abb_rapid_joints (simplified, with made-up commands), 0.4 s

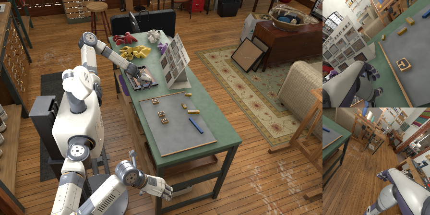R joints 85 95 -54 129 -92 83 -144, 402 -381 270, 0 0 -100, 100 0 0, 96, tips 15 -12 123, 21 106 124, 4 106 125, -13 107 122, -28 104 102. L joints 20 119 -51 122 56 -29 67, 388 534 84, -1 3 -100, -93 -37 0, 26, tips 15 -26 124, 24 -67 125, 6 -67 125, -10 -40 67, -21 -39 60. Torso joints 661. Base. Camera 363 -862 1249, 7 71 -70, 100 -7 3
T_ROB_R: MoveAbsJ [84.5,94.8,-54.1,129.3,-91.6,83.0,-144.3], v10, fine, tool0;
T_ROB_R: g_MoveTo 96.0;
T_ROB_R: Set_thumb [15.0,-12.1,123.1];
T_ROB_R: Set_index [21.1,105.7,124.2];
T_ROB_R: Set_middle [4.0,106.3,125.3];
T_ROB_R: Set_ring [-12.5,106.7,121.6];
T_ROB_R: Set_little [-28.1,104.4,102.2];
T_ROB_L: MoveAbsJ [20.2,119.0,-51.1,122.1,56.1,-29.1,67.4], v10, fine, tool0;
T_ROB_L: g_MoveTo 26.1;
T_ROB_L: Set_thumb [15.1,-26.2,124.0];
T_ROB_L: Set_index [23.5,-67.2,125.0];
T_ROB_L: Set_middle [6.2,-67.4,125.2];
T_ROB_L: Set_ring [-9.8,-40.2,66.5];
T_ROB_L: Set_little [-21.3,-39.0,60.0];
Set_torso [660.9];
Set_base [0.0,0.0,0.0];

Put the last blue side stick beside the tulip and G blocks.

T_ROB_R: MoveAbsJ [84.5,94.9,-54.1,129.3,-91.5,82.9,-144.4], v10, fine, tool0;
T_ROB_L: MoveAbsJ [15.3,95.2,-26.8,124.3,51.7,-60.6,67.8], v300, fine, tool0;
T_ROB_L: g_MoveTo 25.9;
T_ROB_L: Set_thumb [15.2,-26.1,124.0];
T_ROB_L: Set_index [23.6,-66.8,125.0];
T_ROB_L: Set_middle [6.2,-67.5,125.1];
T_ROB_L: Set_ring [-10.6,-40.5,66.1];
T_ROB_L: Set_little [-20.9,-39.0,59.5];
Set_base [0.0,-0.1,0.0];
